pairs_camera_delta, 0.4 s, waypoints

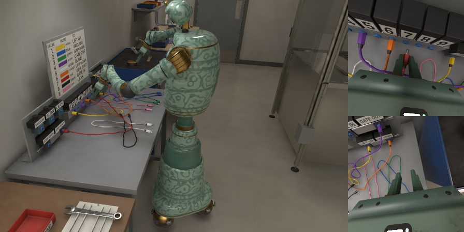R -270 -419 1962, -53 71 46, 13 -47 87, 26. L -514 -127 1697, -54 71 45, 13 -45 88, 16. Base. Camera 827, 5 -88 -47

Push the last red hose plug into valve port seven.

R: position x=+1 y=+1 z=-1 rotation rx=-0.3 ry=+0.0 rz=-0.3 | L: position x=+0 y=+3 z=+0 rotation rx=+0.2 ry=+0.1 rz=-0.1 grip=-16 | base forward=+0 left=+0 turn_left=+0.0
